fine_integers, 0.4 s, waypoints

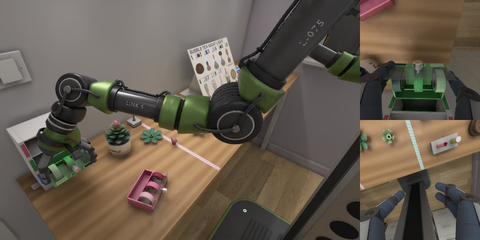R 257 -142 985, -11 -1 -99, -22 -97 4, 62, tips 0 -40 145, 12 39 147, -12 39 147. L 540 523 919, 14 -2 -99, 8 100 -1, 108, tips 0 62 148, 12 -59 150, -12 -66 148. Base. Camera 82 632 1354, 49 -65 -58, -78 -63 4
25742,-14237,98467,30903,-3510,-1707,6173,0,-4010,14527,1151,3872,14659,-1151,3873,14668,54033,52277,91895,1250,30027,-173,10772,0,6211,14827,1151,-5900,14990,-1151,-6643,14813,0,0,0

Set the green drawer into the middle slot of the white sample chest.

25733,-14252,98468,30917,-3510,-1691,6223,0,-4037,14528,1151,3889,14653,-1152,3890,14661,57111,52279,91934,1265,30173,-202,9274,0,3136,15030,1151,-4297,15191,-1151,-3045,15112,12,-1,-5
